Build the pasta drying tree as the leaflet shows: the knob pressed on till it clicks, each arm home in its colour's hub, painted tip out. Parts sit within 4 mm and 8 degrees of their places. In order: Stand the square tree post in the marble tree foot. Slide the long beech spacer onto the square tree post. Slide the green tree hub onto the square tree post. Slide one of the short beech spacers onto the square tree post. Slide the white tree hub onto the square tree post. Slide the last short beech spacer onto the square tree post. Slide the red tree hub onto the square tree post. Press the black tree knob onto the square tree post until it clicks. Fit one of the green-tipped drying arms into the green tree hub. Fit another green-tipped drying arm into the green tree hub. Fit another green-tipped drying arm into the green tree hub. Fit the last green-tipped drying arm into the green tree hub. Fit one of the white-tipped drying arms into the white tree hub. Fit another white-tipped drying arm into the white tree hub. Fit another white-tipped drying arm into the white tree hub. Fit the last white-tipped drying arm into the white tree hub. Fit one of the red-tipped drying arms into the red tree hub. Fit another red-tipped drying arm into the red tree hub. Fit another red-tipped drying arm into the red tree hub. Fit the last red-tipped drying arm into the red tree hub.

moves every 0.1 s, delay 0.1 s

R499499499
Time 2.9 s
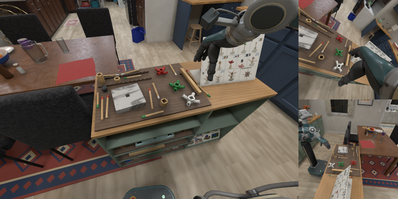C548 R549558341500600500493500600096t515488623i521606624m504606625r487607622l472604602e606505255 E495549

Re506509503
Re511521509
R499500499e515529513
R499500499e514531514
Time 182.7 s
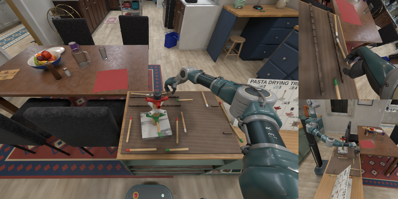C549 R536646394513599499432509572018t515530624i524564625m506563625r490540566l479539560e580571306 E500550

R476498512502533507500t501514496i499492498m500494498r500500497l501500497
R475501512502531506500t500498501i500501500m500501500r500500501l501500500e477495512
R479510509502523504500r500500501e476503510
R487518506501514502500t499490503l500500502e478510507
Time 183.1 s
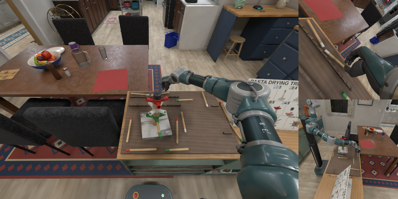C549 R527646400503600499468502595003t516540622i523558624m506558624r490540564l479539558e574568310 E500550

R494516502
R498506500
R499499499501501500500
hold
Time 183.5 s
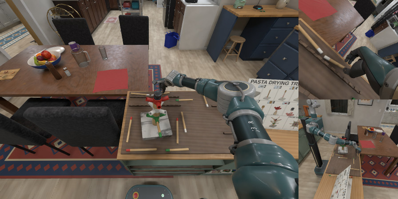C549 R524651402502600500480500598018t515530624i523563625m506563625r490540566l479539560e569571312 E500550

R499499498
hold
R499504499
R499512499500499501500
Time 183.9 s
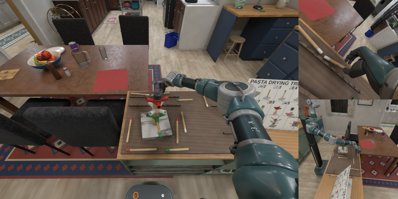C549 R524651402502600500481500598018t515530624i523563625m506563625r490540566l479539560e569571312 E500550

R499518498
R500517498
R499510499
hold
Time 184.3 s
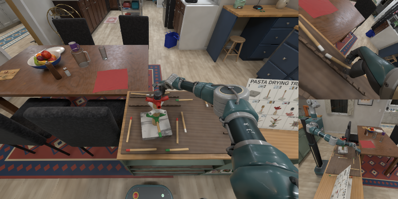C549 R524657402501600500480500598018t515530624i523563625m506563625r490540566l479539560e567575311 E500550

R498500498500500500500
R499500498
hold
Rt500504500i500499500m500498500
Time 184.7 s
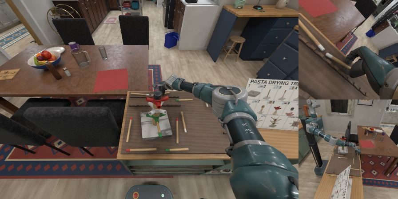C549 R524658402500600500480500598018t515530624i523563625m506563625r490540566l479539560e567575311 E500550

Rt500506500i500496500m500496500
Rm500496500
Rt500507499i500496500m500496500
Rt500506499i500496500m500496500
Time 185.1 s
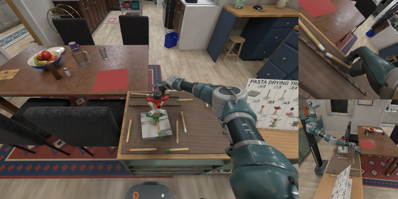C549 R524658402500600500480500598012t515533625i523560625m506559625r490540566l479539560e567575312 E500550

Rt500506499i500496500m500495500
R499500499t500501499i500496500m500501500
Rt501505499i500499500m500499499
Rt501508498i499499499m500498498r500500497l500500498
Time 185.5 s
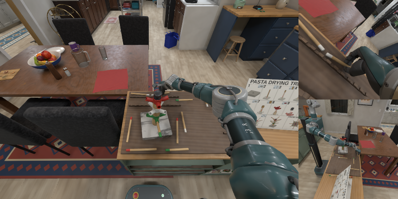C549 R524658402500600500480500598009t515534625i524557626m506558626r490540566l479539560e566575312 E500550

R499501498
R499502499i499498499m500497499r500500497l501500497
Ri500497499r500500497l501501497
hold
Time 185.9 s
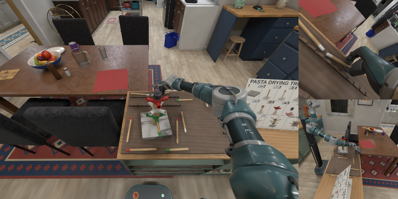C549 R524658402500600500480500598008t515535625i523558625m506558625r490540563l479539557e566576312 E500550

hold
R499497499t501511497i499496499m500495499r500501498l500500498
R499491499t501513496i499495499m500495498r500501497l500500498
R499482499t501513496m500494498l500500498
R499477498i499494498m499493497r500501498l500501498
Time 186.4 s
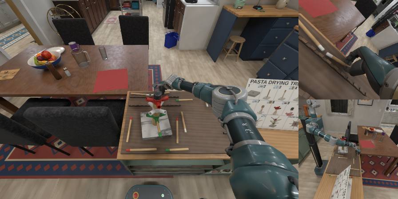C549 R524657402500600500480500598007t515536625i523558625m507558626r490541560l479540554e567575312 E500550

R499483498r499501498l500501498
hold
R499499498
Rm500494497r500501499l500501499
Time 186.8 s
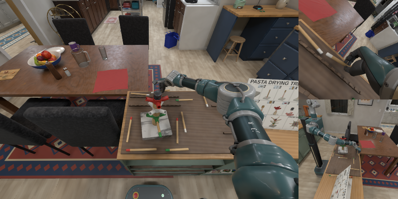C549 R524651402501600500480500598006t515536625i523557625m506557626r490542557l478541552e569572312 E500550

hold
R500497498
R502494496
R505492494
